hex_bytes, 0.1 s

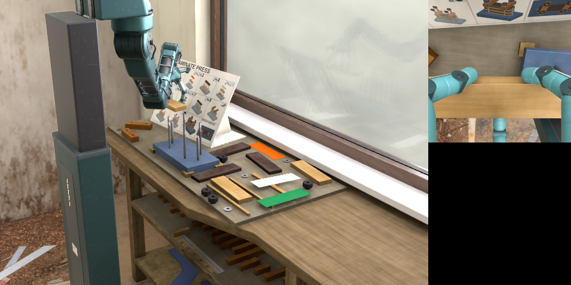R -186 728 2307, 0 100 1, 12 1 -99, 68, tips 0 -39 152, 34 19 151, -42 24 153. Base. Camera 926, 0 37 93, 100 0 0

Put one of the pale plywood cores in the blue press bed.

84E8FB79880380283EA38800800800800800800800800800800800800
